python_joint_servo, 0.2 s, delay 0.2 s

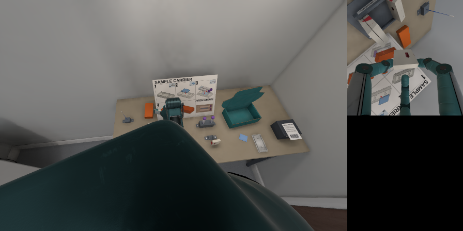R joints -71 16 94 1 -103 -28, 197 490 982, -9 73 -67, -15 66 74, 45, tips 0 -36 152, 31 18 152, -18 10 148. Torso joints 812. Base. Head 64 60. Camera 59 60 1690, 22 45 -87, 90 -44 0
arm.servo_j([-1.237, 0.288, 1.646, 0.020, -1.792, -0.494])
arm.gripper.move(0.045)
arm.move_thumb(0.000, -0.036, 0.152)
arm.move_index(0.031, 0.018, 0.152)
arm.move_middle(-0.018, 0.010, 0.148)
torso.move(0.812)
base.move(0.000, 0.000, 0.000)
head.move(1.118, 1.047)

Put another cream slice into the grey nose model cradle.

arm.servo_j([-1.256, 0.330, 1.572, -0.046, -1.735, -0.791])
arm.gripper.move(0.030)
arm.move_thumb(0.000, -0.024, 0.149)
arm.move_index(0.017, 0.010, 0.148)
